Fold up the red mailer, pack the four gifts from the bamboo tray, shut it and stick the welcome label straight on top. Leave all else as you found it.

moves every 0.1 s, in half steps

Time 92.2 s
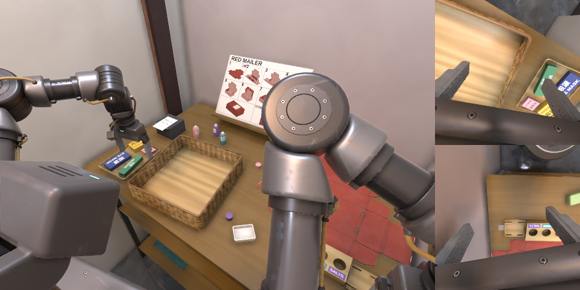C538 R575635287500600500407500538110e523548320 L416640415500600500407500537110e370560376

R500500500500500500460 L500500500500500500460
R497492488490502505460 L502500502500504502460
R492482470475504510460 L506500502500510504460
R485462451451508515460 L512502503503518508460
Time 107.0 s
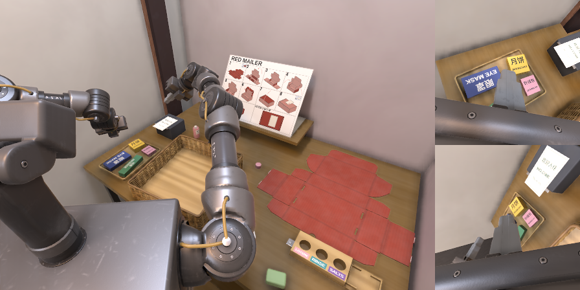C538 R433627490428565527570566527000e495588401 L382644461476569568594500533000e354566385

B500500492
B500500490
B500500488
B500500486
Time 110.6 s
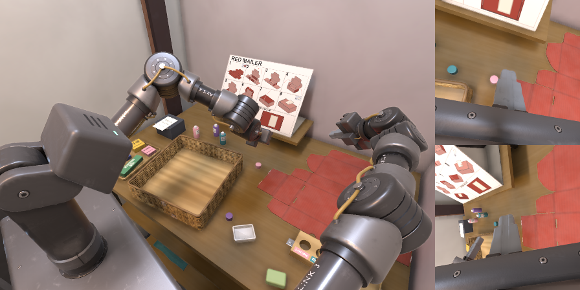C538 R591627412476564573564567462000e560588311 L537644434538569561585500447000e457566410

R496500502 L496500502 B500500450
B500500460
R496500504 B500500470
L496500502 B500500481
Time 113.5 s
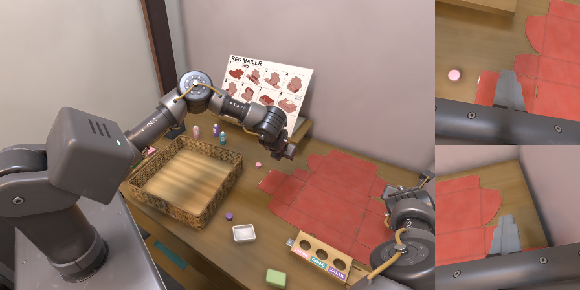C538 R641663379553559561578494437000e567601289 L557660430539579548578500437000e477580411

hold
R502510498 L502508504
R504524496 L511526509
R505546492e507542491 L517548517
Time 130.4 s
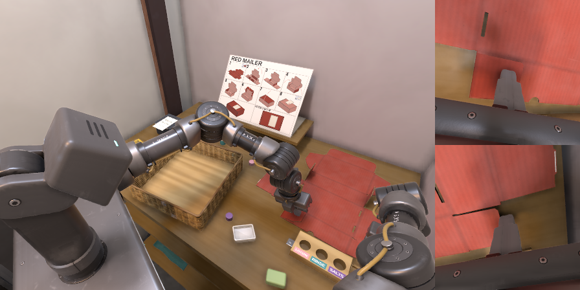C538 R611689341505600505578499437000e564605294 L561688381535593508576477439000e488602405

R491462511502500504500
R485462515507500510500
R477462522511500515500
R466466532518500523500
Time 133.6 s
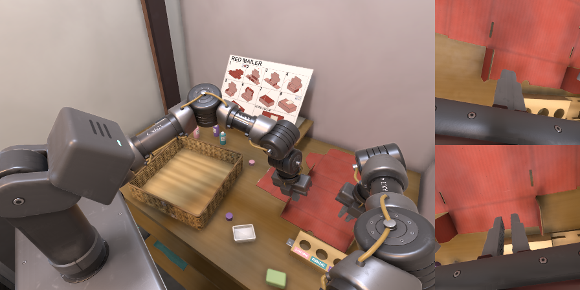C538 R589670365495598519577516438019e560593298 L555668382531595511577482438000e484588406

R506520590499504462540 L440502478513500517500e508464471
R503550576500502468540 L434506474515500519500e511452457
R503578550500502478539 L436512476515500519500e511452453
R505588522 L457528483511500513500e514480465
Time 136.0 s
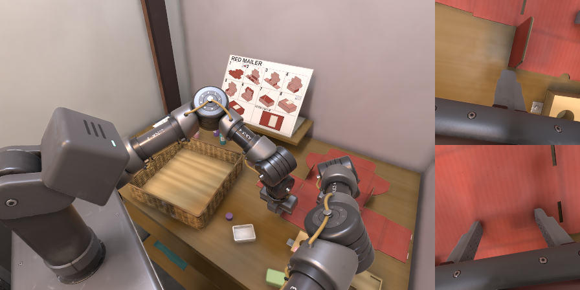C538 R590690379516597520578500437079e549609313 L544680380519596521578499437000e488586399

L528466532497500490500
L531466536497500490500
L533472540497500490500
L537478546497498490500
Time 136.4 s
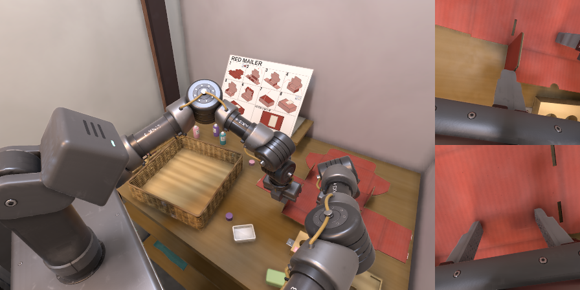C538 R590690379516597520578500437079e549609313 L549673386525595519577492437000e485583403

L541486549499498490500
L542496551501500492500
L542504551504500494500
L539510549504498496500
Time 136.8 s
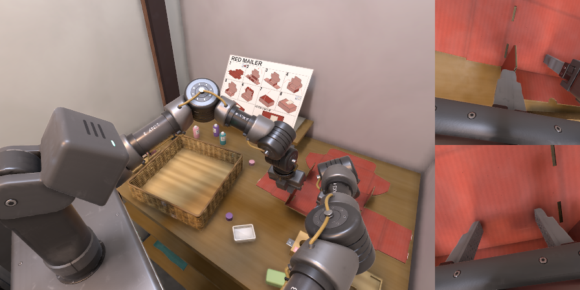C538 R590690379516597520578500437079e549609313 L556671394531593519577488437000e483584405

L539516547504498498500e509512491
L537522546504500498500
L533526542
L522522527502500500500
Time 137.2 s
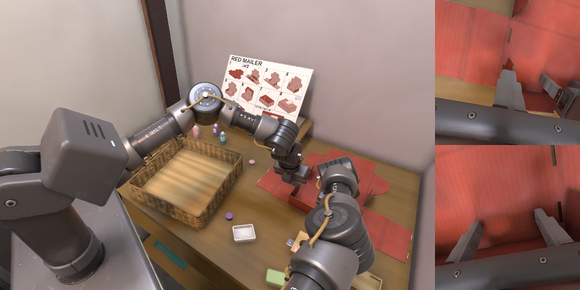C538 R590690379516597520578500437079e549609313 L562672402533592521577487437000e485586404

hold
hold
L504510502
hold
L506498506500500500523
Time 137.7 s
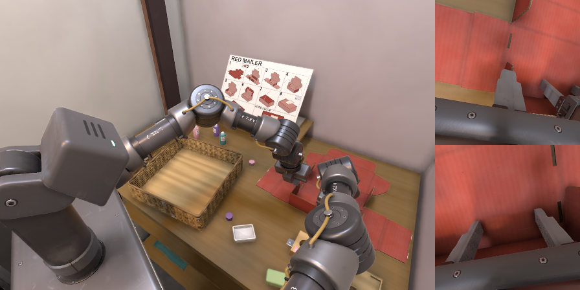C538 R590690379516597520578500437079e549609313 L563673404533592522577488437000e486587404

L513472511
L530462532508500497500
L552474561525498490500
L574508587543498481500
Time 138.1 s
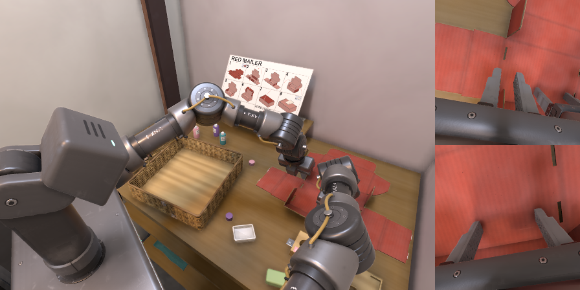C538 R590690379516597520578500437079e550609313 L568667410536589529577490437023e487585401

L587538602554498474500e540586471
R498532498500500500500 L585552600553498476500e536614473
R498530498508500493500 L568556584541498481500e530612474
R496530498515502489500 L555548564527498488500e524600470
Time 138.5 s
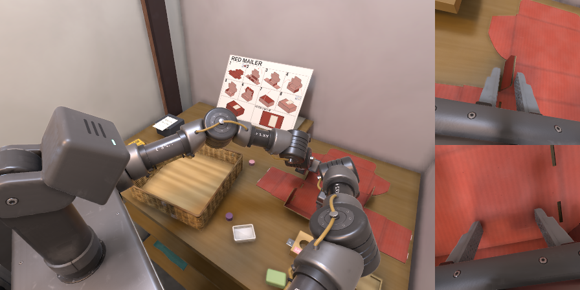C538 R590690379517596520578500437079e551608312 L583674428547569555577499436023e494604395

R504504502500500500500 L491496487492500505500e494482506
Le485436517
hold
hold
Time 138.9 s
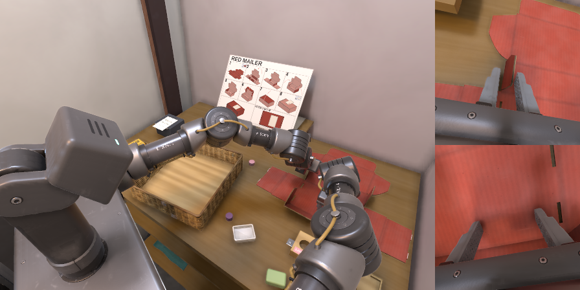C538 R590690379517596521578500437079e551608312 L582673426546571553577498436023e493601395

hold
R500498500502500498500 L511508507508500497500
R496490500506502496500 L517514515516500497500e513534483
R498488500511502489500 L521520521516500497500e515548483
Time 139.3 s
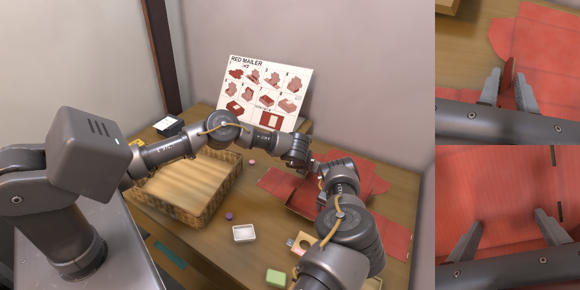C538 R590689380518596522577500437080e553607309 L584674428547568556577500436023e495604393

R500490498517500485500 L520520523512498497500e513548481
R498496500521500485500 L517518521e507544483
R498498500521500485500 L515520519504500500500e509542483
R498504500517500489500 L513520519
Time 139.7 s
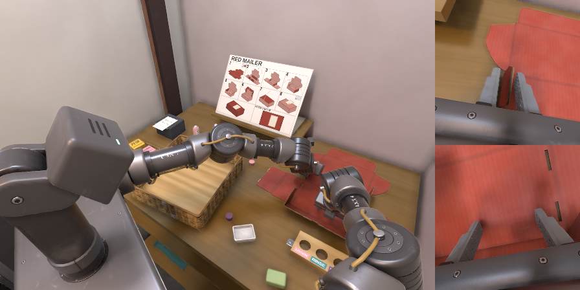C538 R590688379528590534577500436080e561605299 L588678432547565560577503437023e497613390

R498512500512500493500 L511522517
R500516500506500496500 L509510511
R500520498
R500524498 L500500500
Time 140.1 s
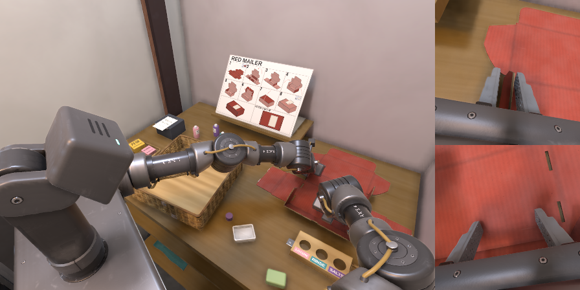C538 R590689380532586539577500436079e564606295 L589680434547564561577504436023e498617386

R500530498
R500532498
hold
hold
hold
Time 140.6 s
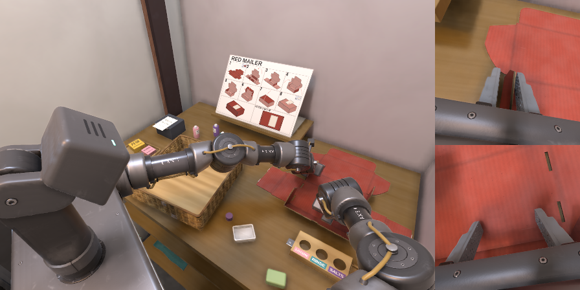C538 R590689380533585540577500436079e564607295 L589680434547564561577504436023e498617386

hold
L504506502
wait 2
L504506502500500500484
hold
L504504504
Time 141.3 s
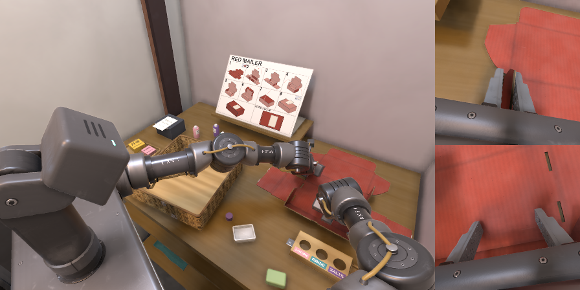C538 R590689380533585540577500436079e564607295 L589681434547564561577503436008e498618386

hold
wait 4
L504506502500500500497
hold
hold
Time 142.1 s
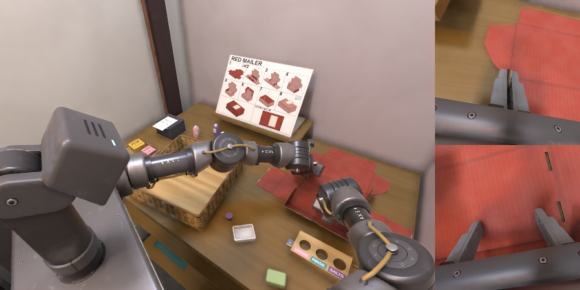C538 R590689380533585540577500436079e564607295 L589681434547564561577503437003e498618387

hold
L500498498494500504500
L489488487489498509500
L480478473481498513507
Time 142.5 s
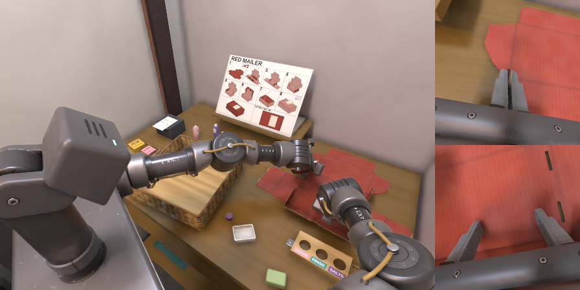C538 R590689379533586540578500437079e564607295 L588680434546565560578503437002e498616387

L473476460475500516500
L470484446469504518500
L470488446469506518507
L468496446471506518500
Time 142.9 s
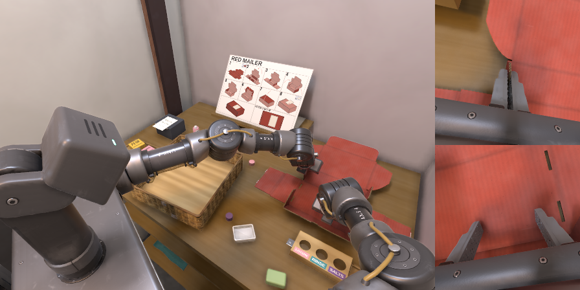C538 R589689379532586540578500438079e564607294 L581676427538577550579501439004e496608391

L468502448473506518500
L468516446473506520500
L470528448473504520500
L473536452477504518500
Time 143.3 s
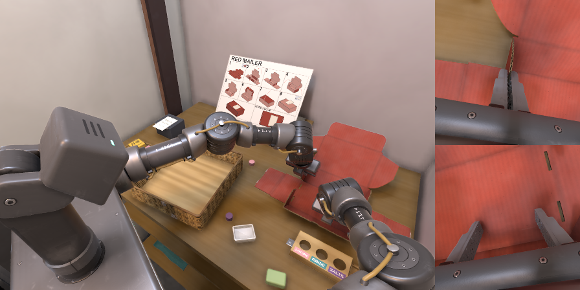C538 R589689379532586540578500438079e564607295 L575676420531586540578500438004e495604393

L477542457483504513500
L484538469487504509500
hold
L501516492
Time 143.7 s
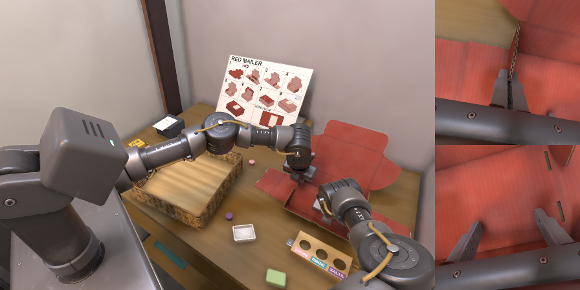C538 R589689379532586540578500438079e564607295 L571681414526591532578499437003e494605395

L504514494496502504500
hold
hold
R506532502496504502493 L502512496496502504492
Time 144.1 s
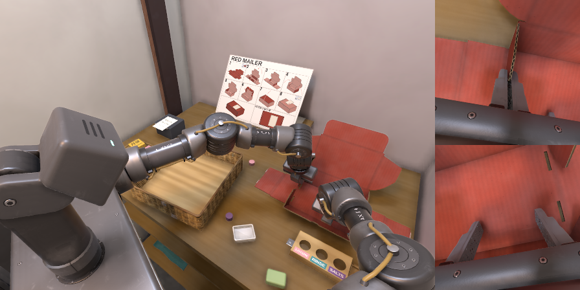C538 R589689379532586540578500438079e564607295 L571681413526591532578500437003e495606394

hold
hold
R506532502496504502493
hold
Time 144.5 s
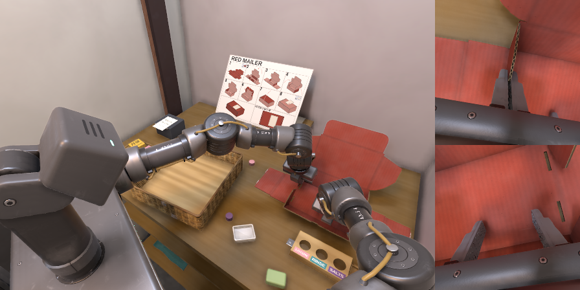C538 R589689379532586540578500438070e564607295 L570681413525591532578500438002e495606394

R504532502498504502493
hold
R504532502496502502493
R504532502496502502500
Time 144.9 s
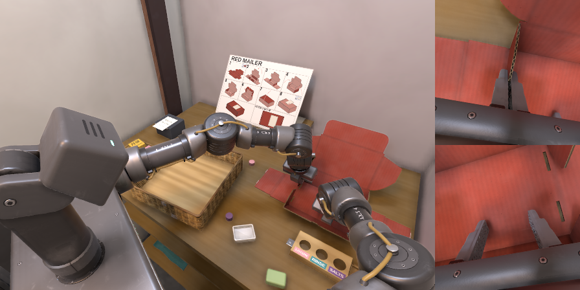C538 R589689379532586540578500437061e564607295 L570681413525591532578500438002e495606394

R504532502496502502493
hold
R504532502498502502493
hold
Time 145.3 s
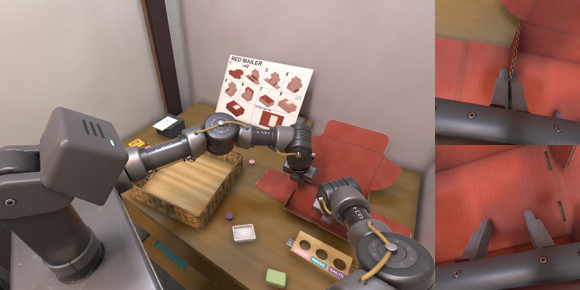C538 R589689379532586540578500437051e564607295 L570681413525591532578500437002e495606394

R504532502496502502493
hold
R504532502496500502493
hold
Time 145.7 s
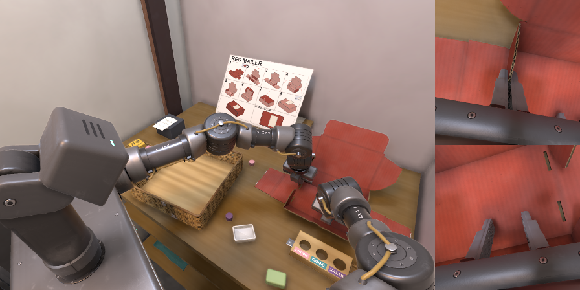C538 R589689379533586539577500437042e564607295 L570681413525591532578500437002e495606394

hold
hold
R504516500
R504490500496498502500
R502452500 L504512498
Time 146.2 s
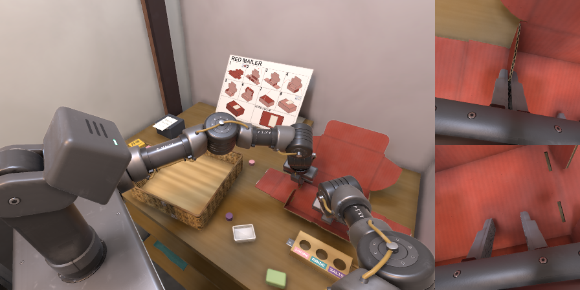C538 R589689379532587539578500437040e564606295 L571681413525592531578500437002e495605394

R500406500500496502500
R508386493502496494500
R529386484501498484500
R566420469504500468500
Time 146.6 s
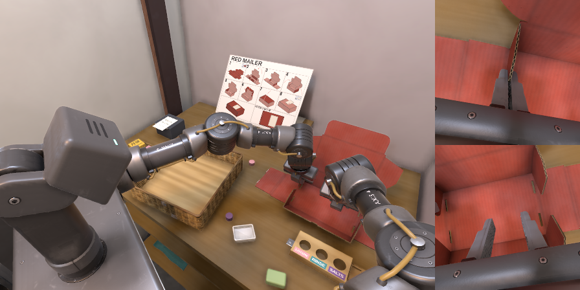C538 R593666377537584540579495439040e564593291 L571681413525591531578500437002e495605394

R605464451506502447500
R603522451507502449500e525516456
R568566469504500468500
R531580490503500486500
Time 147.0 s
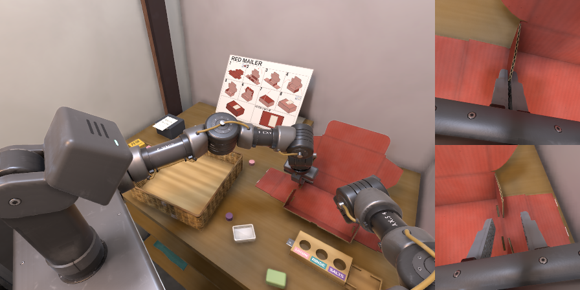C538 R609668369558569543574476438040e568594283 L571681413525591532578500437002e495605394

R510574499502500494500
R504548502
R502524502
hold
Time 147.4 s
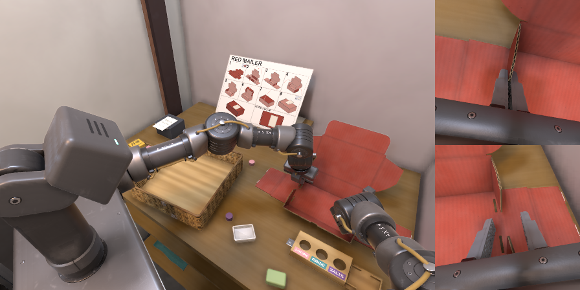C538 R610679369560567543574474437040e569601284 L571681413525592531578500437002e495605394

R500502502
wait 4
R502504502
hold
hold
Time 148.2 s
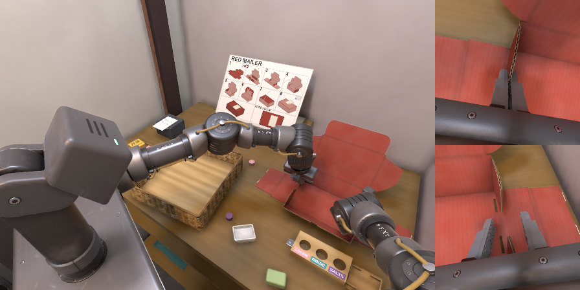C538 R610679369560567543574474437040e569602284 L571681413525592531578500437002e495605394

hold
R509512509499502514500
R515524517498504528500
R516530525499502538500
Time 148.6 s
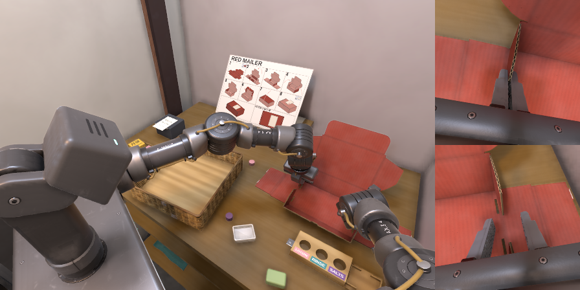C538 R612681371552574542575483436040e569603286 L571681413525591532578500437002e495605394

R512532527499500540500
R512532533502498532500
R519528537507496520500
R523530539507498508500 L500512498496502502500
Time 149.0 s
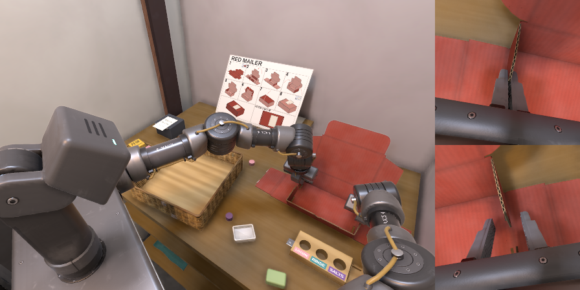C538 R614684377535583544578500438040e565608293 L571681413526591532578500437002e495605394

R527534536
R524538530 L498516496
R520540525 L496522494
R513536515 L495526490
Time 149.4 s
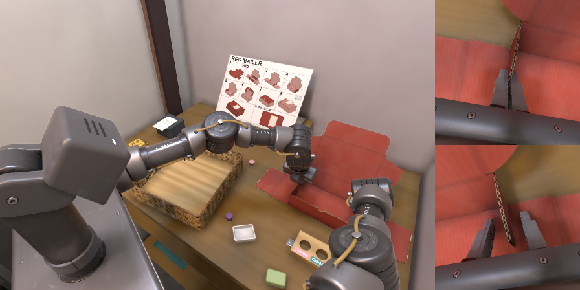C538 R618687382534584543578500438040e558614304 L571681413527591533577500437002e494605395

L493530488
L493534490
L493538492
L491542493
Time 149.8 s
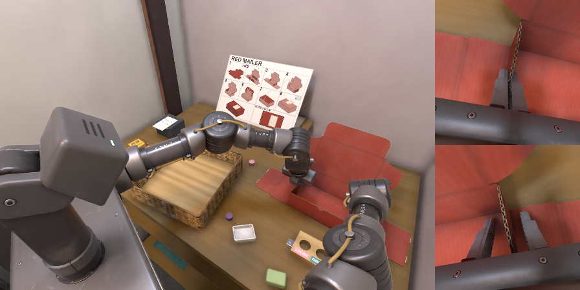C538 R618688383535583543578500438040e556616305 L570682411528590534577500437003e493606396

L493542492
L494540496
hold
L498534500
